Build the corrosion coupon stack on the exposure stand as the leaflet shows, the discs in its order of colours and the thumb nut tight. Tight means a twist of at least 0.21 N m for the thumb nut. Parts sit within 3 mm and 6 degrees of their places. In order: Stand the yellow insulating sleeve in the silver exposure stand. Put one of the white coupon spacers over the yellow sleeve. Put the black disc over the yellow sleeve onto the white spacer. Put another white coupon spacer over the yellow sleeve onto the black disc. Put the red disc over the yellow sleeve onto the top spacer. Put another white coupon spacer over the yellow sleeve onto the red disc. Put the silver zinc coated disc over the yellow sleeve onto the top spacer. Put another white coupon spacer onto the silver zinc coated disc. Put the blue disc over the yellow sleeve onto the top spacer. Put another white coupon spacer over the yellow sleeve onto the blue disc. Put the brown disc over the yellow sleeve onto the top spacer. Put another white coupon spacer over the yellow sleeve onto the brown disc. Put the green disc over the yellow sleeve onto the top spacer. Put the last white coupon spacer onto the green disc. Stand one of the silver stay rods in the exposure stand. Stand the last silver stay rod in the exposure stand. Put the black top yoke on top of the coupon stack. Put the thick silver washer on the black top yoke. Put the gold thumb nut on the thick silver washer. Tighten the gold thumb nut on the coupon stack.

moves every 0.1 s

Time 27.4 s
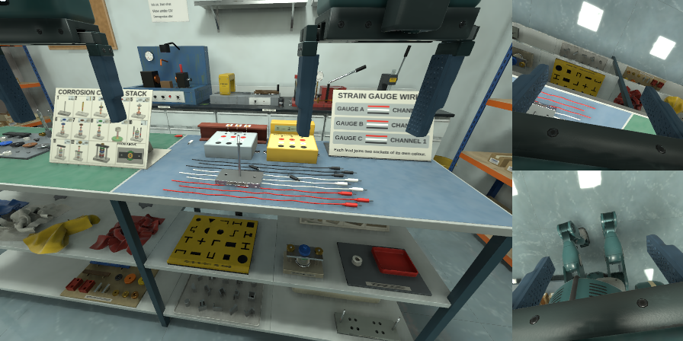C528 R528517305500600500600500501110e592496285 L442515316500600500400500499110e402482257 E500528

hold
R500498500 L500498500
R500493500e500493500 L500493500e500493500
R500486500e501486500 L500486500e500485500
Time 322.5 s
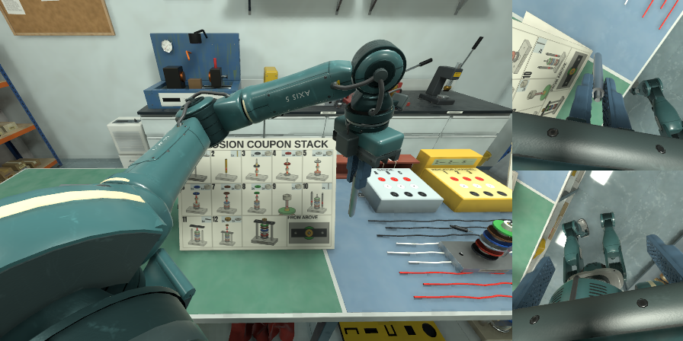C533 R574515266500600500573500431110e606493206 L555562335517598506533500406013e478536348 E544534

L552502496499494502500
L552506496499493503500
L550512495498492505500
L546520494496490507500
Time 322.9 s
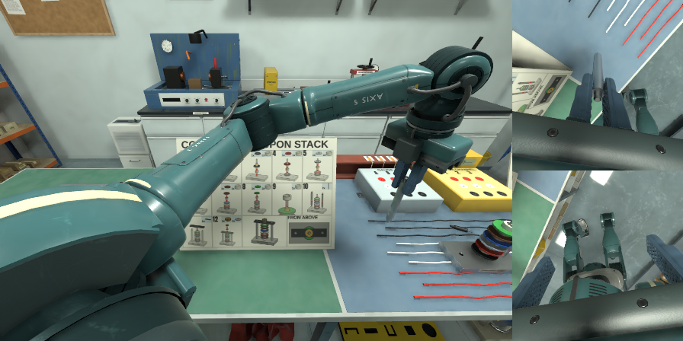C533 R574515266500600500573499431110e606493206 L578565333510599505543500410013e501534339 E544534

L541527494496490508500
L529535496497492506500
L517539498498495503500
L507534500
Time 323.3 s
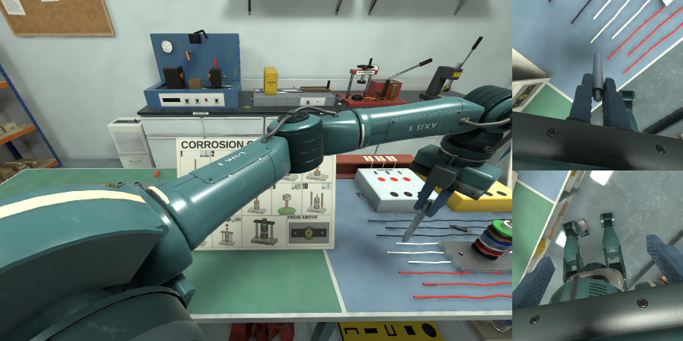C533 R574515266500600500573500431110e606493207 L592580331500600501554501416013e518538327 E544534

L501523501
L500511501
hold
L500500500
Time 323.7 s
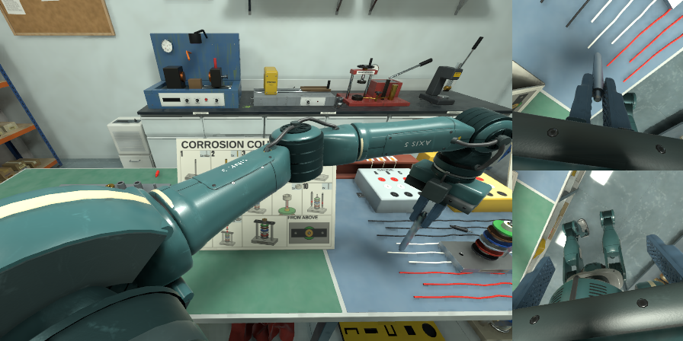C533 R574515266500600500573500431110e606493206 L592586331500600501554500416013e518541328 E544534

hold
B501499500
B504496500
B510490500
B518483500
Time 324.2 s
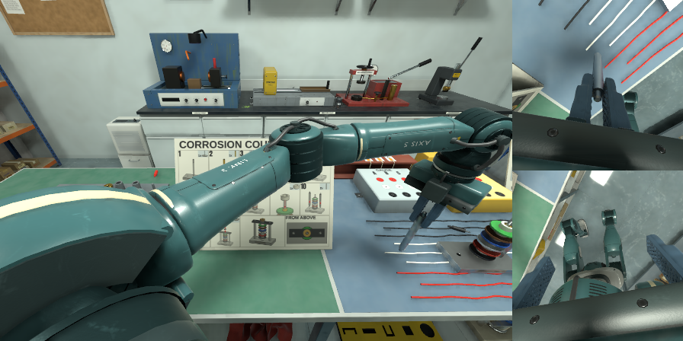C533 R574515266501600500573499431110e607493206 L592586332500600500554500416013e518541328 E544534

B524476499
B529471499
B531469500
B533468500
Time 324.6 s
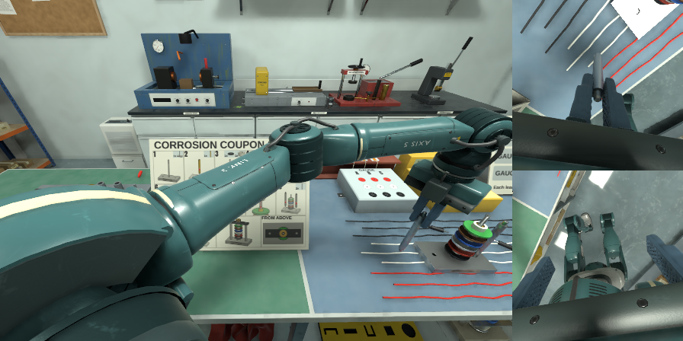C533 R574515266500600500573500431110e606493207 L592586332500600500554500416013e518541328 E544534

B532468499
B529471499
B525475500
B520480500
